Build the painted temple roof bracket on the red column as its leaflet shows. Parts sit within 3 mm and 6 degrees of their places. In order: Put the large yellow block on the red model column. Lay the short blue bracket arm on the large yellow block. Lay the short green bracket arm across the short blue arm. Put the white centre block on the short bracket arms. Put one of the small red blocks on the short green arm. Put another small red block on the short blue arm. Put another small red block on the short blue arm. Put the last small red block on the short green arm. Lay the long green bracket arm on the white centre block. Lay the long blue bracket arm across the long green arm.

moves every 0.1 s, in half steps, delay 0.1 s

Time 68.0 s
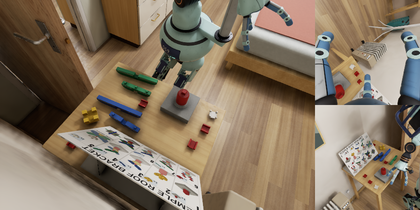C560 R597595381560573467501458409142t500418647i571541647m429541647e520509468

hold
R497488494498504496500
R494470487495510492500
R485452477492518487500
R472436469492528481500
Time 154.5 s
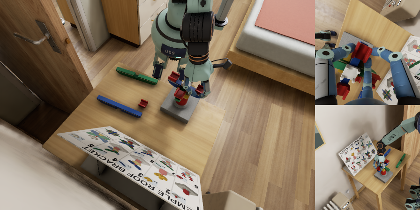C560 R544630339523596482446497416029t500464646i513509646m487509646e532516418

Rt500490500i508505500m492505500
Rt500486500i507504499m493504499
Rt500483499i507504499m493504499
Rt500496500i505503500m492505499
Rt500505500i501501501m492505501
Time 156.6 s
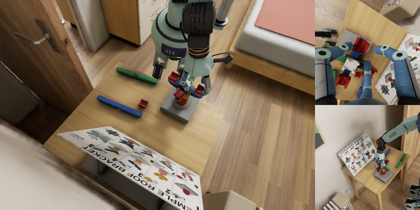C560 R541623339521596483446497416047t500458646i520512647m476514647e532515422

R392502510512494515500t500499501
R389522513512494519500
R391536512512494521500
R395552512515492523500
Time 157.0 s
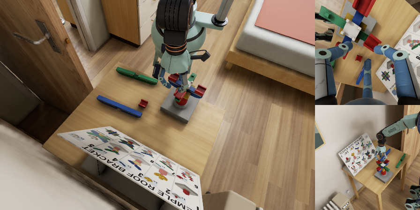C560 R519623342512599491450498413046t500457647i521512647m478513647e527516420

R402566509515492524500
R416582507513492523500
R432594508510494521500
R454594505508494519500
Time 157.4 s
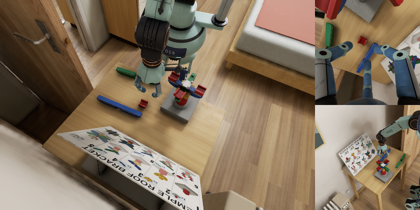C560 R497637344497600501455500411046t500457647i521512647m478513647e521523409

R472590503506494515500
R486576502503496512500
R494556501503498508500
R500532500
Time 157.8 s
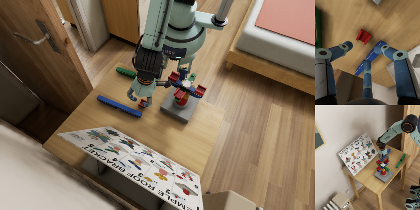C560 R489656345486599506458500409046t500457647i521512647m478513647e518532398

R502510500
hold
hold
Rt500493500i494496500m507496500
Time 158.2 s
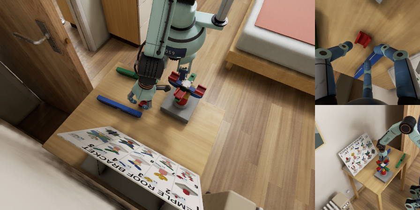C560 R489660345484598507459500409046t500457647i521512647m478513647e517534396

hold
hold
hold
hold
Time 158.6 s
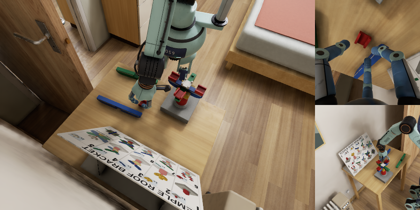C560 R489660345484598507459500409041t500450647i515509647m485509647e517534396

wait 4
R500514498
R500530498
R500534498
R500532500
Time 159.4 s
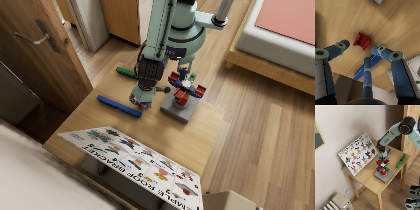C560 R489663345484598507459500409041t500450647i515508647m485509647e517536394

R500528502
R500524502
R500518502
R500512502
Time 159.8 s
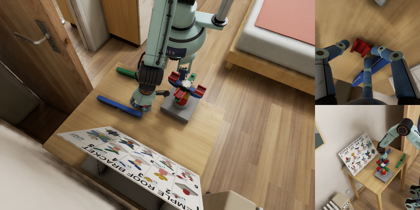C560 R489669345484598507459500409041t500450647i515508647m485509647e516539391

hold
hold
hold
Rt500514500i498499500m501499500
hold
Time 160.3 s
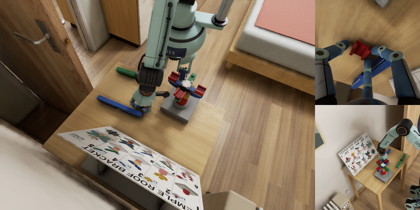C560 R489671345484598507459500409041t500450647i515508647m485509647e516540391

hold
Rt500506499
Rt500508498i499499499m502498499
Rt500510497i498498498m503497498
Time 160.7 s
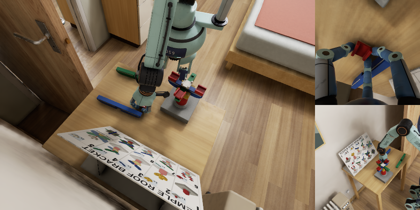C560 R489671345484598507459500409032t500461647i514509647m486509647e516540391

Rt500511497i498496498m503495498
Rt500511497i498494498m503493497
Ri498492498m503491497
Rt500511498i498491498m503490497
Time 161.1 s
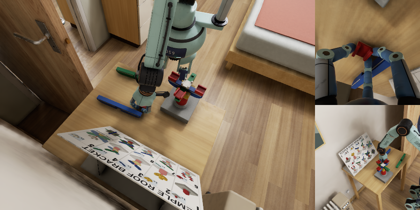C560 R489671345484598507459500409030t500464646i513510647m487510647e516540391

hold
hold
R500494500
R500486500
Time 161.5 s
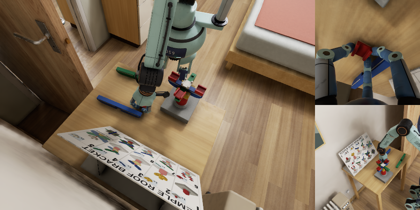C560 R489671345484598507459500409030t500463647i514508647m487508647e516540391

R500474500
R500462500
R500458500
R500460500
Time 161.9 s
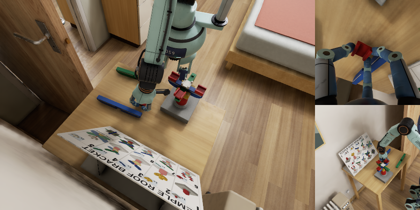C560 R489665345484598507459500409030t500463647i514508647m487508647e517537394

R500476500
R500492500
hold
hold
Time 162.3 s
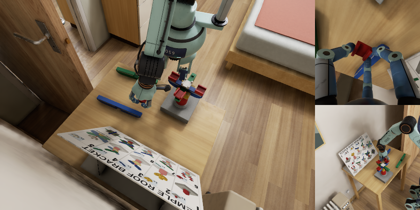C560 R489660345484599507459500409030t500463647i514508647m487508647e517534396

R499480494500496500500
R500460486500490500500
R506440479500482500500
R513424472500474500500
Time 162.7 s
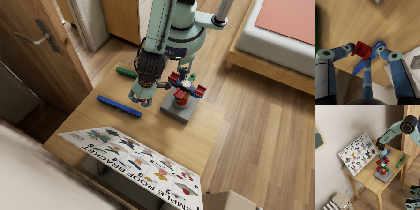C560 R489654343484598506464500407030t500463647i514508647m487508647e518532398

R529410475500464500500
R546404481502454498500
R561402491502444498500
R576408499500438498500
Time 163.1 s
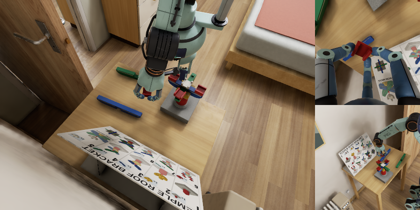C560 R497634338483599501494500400030t500463647i514508647m487508647e523524406

R588420510500438498500
R593434522502438498500
R600446531502436498500
R605462538502438498500
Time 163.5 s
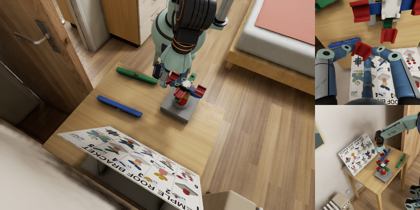C560 R517617341485599493542500409030t500463647i514508647m487508647e531515420

R604484549502444498500
R601504555504448498500
R581530555504456498500
R554550550502468498500
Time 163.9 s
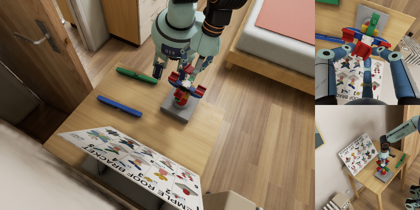C560 R539614352489599489575501434030t500463647i514508647m487508647e534510433

R533556539502478498500
R515548524502488498500
R503528510
R500510502500498498500
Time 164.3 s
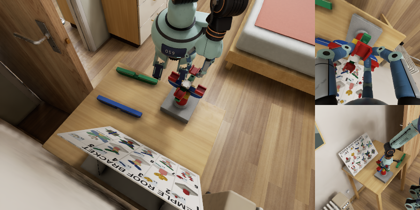C560 R545625359491599488584501445030t500463647i514508647m487508647e535510434

hold
hold
R500504500500502500500
R500508500500504498500
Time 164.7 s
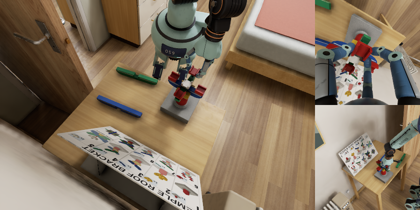C560 R545626359492599488584500446030t500463647i514508647m487508647e535510434

R500510500
R500508500
R500508500
R500508500
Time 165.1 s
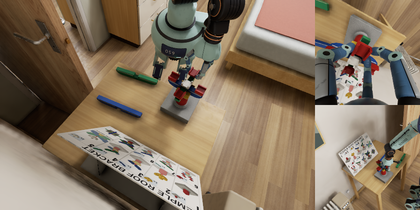C560 R545628359493599488583499445030t500463647i514508647m487508647e535510432

R500510500
R500512500
hold
R500502500
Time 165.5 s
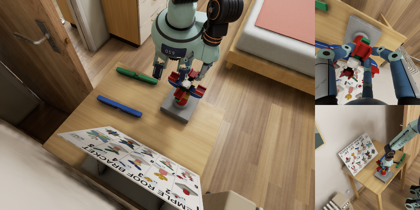C560 R545630359493599488583499444030t500463647i514508647m487508647e536511431

hold
hold
Rt500485499i507504499m493504499
Rt500481499
Rt500480499i507504499m493504499
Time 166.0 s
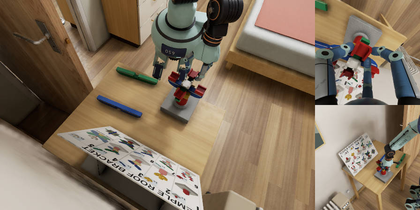C560 R545630359493599488583499444037t500456647i516508646m485508646e536511431

Rt500495499i509506500m491506500
Rt500507500i506504501m494504501
Rt500510500i503502501
Rt500508501
